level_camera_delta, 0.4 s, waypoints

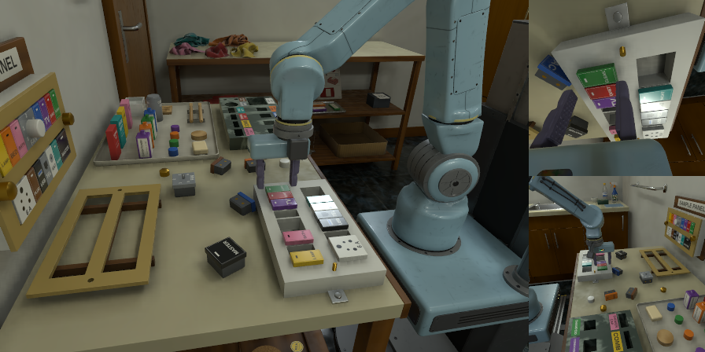R 55 326 579, 0 100 -2, 98 0 20, 51. Camera 388, 1 48 87, 100 -2 0

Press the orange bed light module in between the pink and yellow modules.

R459498644470487492500
